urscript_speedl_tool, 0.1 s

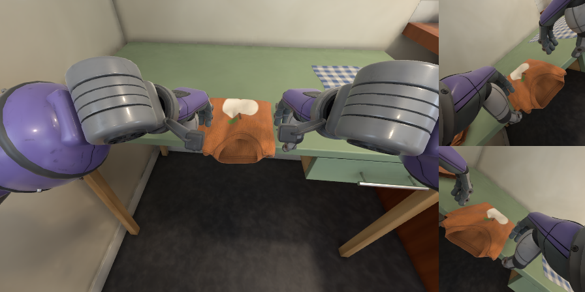R 131 269 298, -1 97 25, -4 -25 97, 46, tips 15 17 124, 21 77 125, 4 78 125, -13 78 122. L -41 275 305, 8 97 24, -33 25 -91, 47, tips 15 -16 124, 21 -78 125, 4 -78 125, -13 -78 122. Base. Head 6 46. Camera 1146, 0 72 70, 100 0 0

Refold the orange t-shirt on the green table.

speedl(in_tool([0.013, -0.007, 0.015, -0.15, -0.01, 0.02]), a=5) # right
rq_move(120) # right
set_thumb([0.000, -0.020, 0.000]) # right
set_index([0.000, 0.016, 0.000]) # right
set_middle([0.000, 0.017, 0.000]) # right
set_ring([0.000, 0.016, 0.000]) # right
speedl(in_tool([0.002, 0.001, 0.015, 0.15, -0.02, 0.05]), a=5) # left
rq_move(116) # left
set_thumb([-0.001, 0.018, 0.000]) # left
set_index([0.000, -0.010, 0.000]) # left
set_middle([0.000, -0.020, 0.000]) # left
set_ring([0.000, -0.016, 0.000]) # left
set_base([0.000, 0.000, 0.00])
set_head([0.00, 0.00])
